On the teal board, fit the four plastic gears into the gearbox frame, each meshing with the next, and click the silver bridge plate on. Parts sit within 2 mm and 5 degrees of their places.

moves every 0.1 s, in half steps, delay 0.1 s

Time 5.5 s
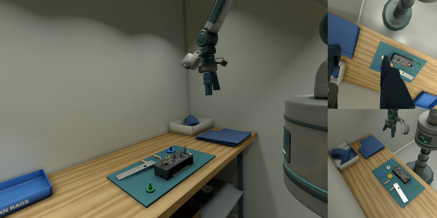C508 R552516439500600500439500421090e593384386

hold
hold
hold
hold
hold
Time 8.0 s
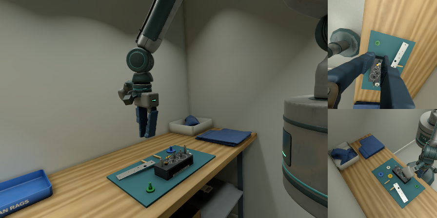C508 R480546385495600507433491574020e543407364

R504498502
hold
hold
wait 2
R506496501
R506494501
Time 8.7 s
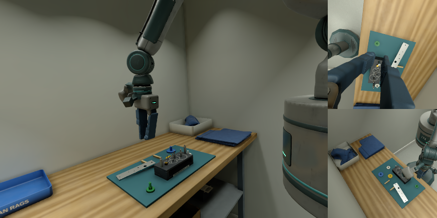C508 R480547385494600507433491573020e542408365

hold
hold
hold
R503502499
R503510499e497516501
R503524499e497530501
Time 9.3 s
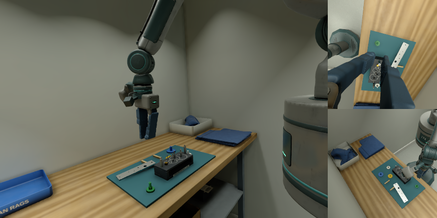C508 R480547385494600507433491573020e543408365

R504538502e497544501
R504548502e494552504
R504552502e492554503
R503544499e495548502
R503538499e497544501
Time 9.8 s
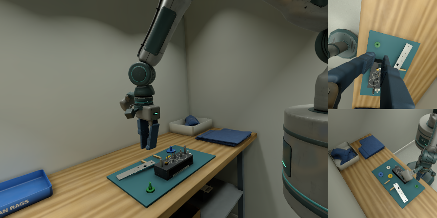C508 R480557385494600507433491573020e542418365

R503534499e500542500
R504538502e499546502
R504542502e497548501
R504544502e496548503
R503540499e497546501
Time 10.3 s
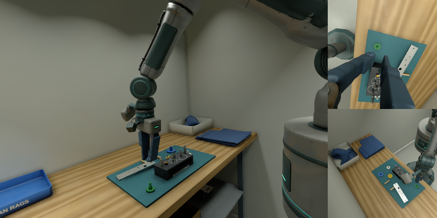C508 R480568385494600507433491573020e542428365

R502538501e499546502
R503540499e499548502
R504540502e499548502
R503532499e503542499
R502520501e503530499
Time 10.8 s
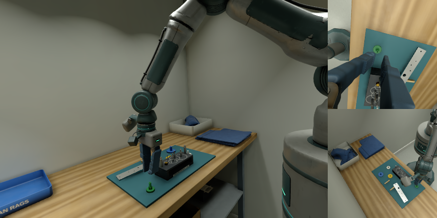C508 R480579385494600507433491573020e542439365

hold
hold
hold
hold
hold
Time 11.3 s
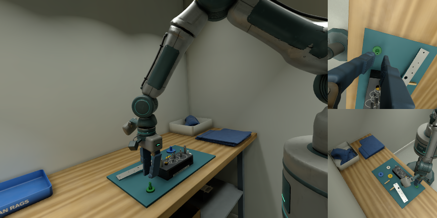C508 R480581385494600507433491573020e543443365

R502514487
R500530478
R499542479
R500540491
R503534499499502502500
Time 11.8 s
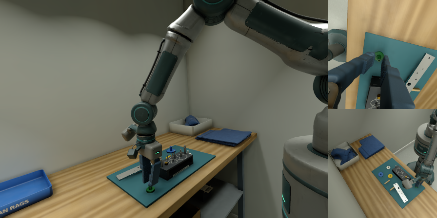C508 R480588382494600507433491573020e540446364

R504524502
hold
hold
hold
R503498499
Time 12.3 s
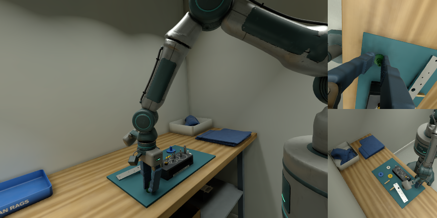C508 R480592382494600507433491574020e537449364

hold
hold
R502496501500500500480
hold
hold
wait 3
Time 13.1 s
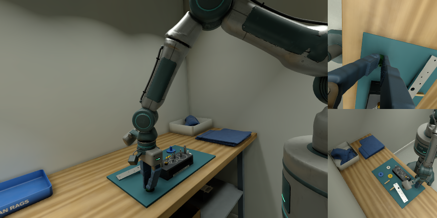C508 R480592382494600507433491574008e537449364

hold
hold
R504468502
R506436505
R515404520
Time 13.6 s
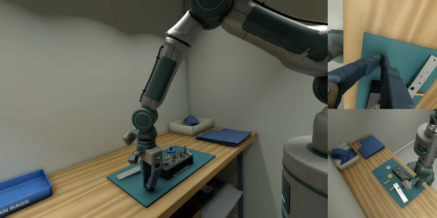C508 R480589382494600507433491574008e538448364

R527396537500498500500
R538404560
R551426579501498498500
R561458595501498498500
R563482601501496498500
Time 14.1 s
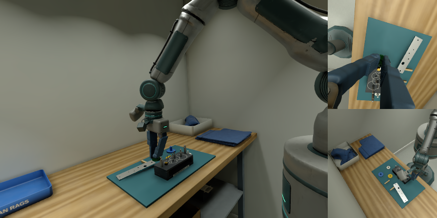C508 R488567396493600507432491573008e552434367

R555506586
R539516563
R520516532
R508506511
hold
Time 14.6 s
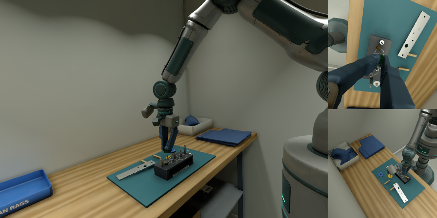C508 R497569412494600506431491572008e557433377

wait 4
R501498498
hold
hold
hold
R501500498497498501500
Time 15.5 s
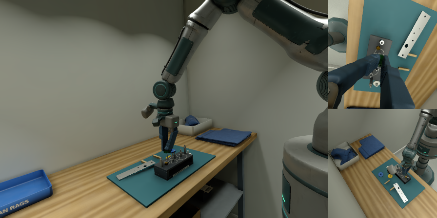C508 R497569412494600507431491572008e557434377

R500504496497496501500
R499508497
R499508497
R501508498
R503510499
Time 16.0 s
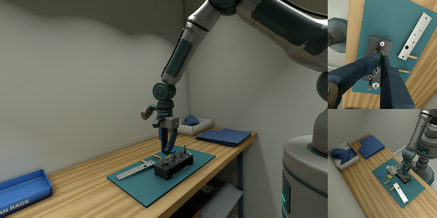C508 R497571411494600505430492571008e556435377

R503518499
R503530499
R503544499
R503556499
R504558500
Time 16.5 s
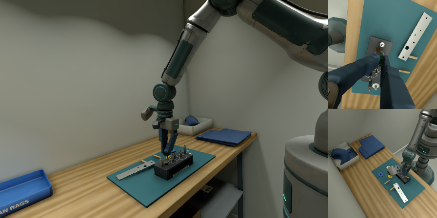C508 R497572411493600506430491571009e555436378

R504562500
hold
R496502505500500500500
hold
R496502503
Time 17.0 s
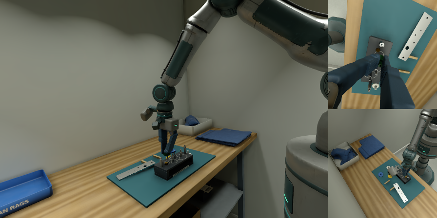C508 R496572411494600506430491571008e554436378

hold
hold
hold
R505500498
R505498498
hold
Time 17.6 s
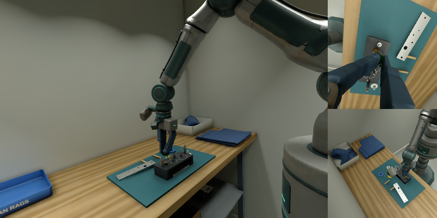C508 R495572412493600507430490571008e555436378

R505494498
R508488497498500499500
R508482497
R510480498
R508484497
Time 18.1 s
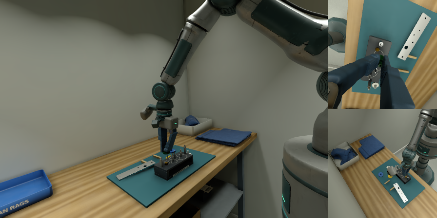C508 R496571411494600506430491571008e556435377

hold
R503496499
hold
hold
R501504498496500503500
R500508500495500506500
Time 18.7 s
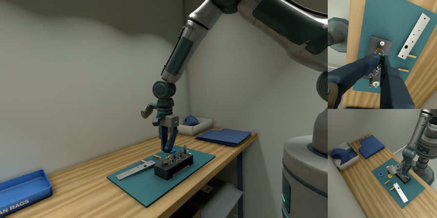C508 R497569411494600506430492571008e557434377

R502510501495500506500
R502508501
R503510499
R501512498
R501518498
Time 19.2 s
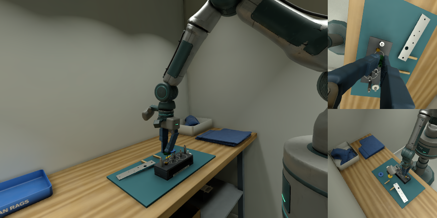C508 R497572411491600503430491571008e557435379

R501526498
R501532498
R501530498
R501522498
R501514498
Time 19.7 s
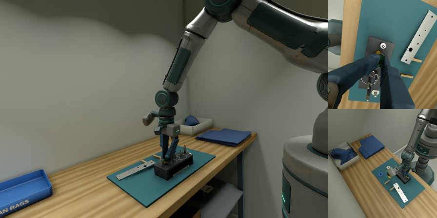C508 R497579411491600503430491571008e553438380

hold
hold
hold
R501498498502500501512
hold
hold
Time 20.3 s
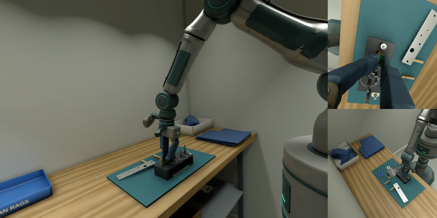C508 R497581411491600503430491571009e552440381

hold
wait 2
R503496499
R502492501
R502470501
R503446504
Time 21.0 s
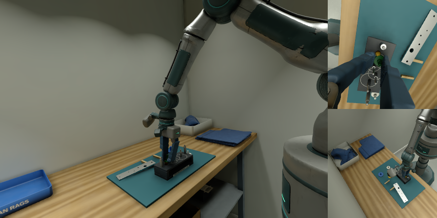C508 R497580411491599504430491571020e553439381

R513430519
R530430541502502501500
R546448566504502502500
R559472581505502503500
R566496589506504501500
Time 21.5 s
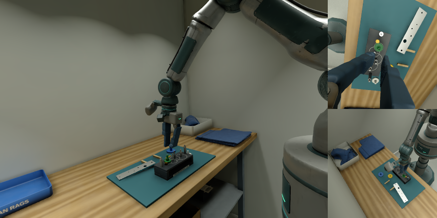C508 R501566419490599505431489571020e562431380

R566510591506504501500
R565522588506504501500
R564534585506502501500
R558548578506502501500
R551558570506502501500
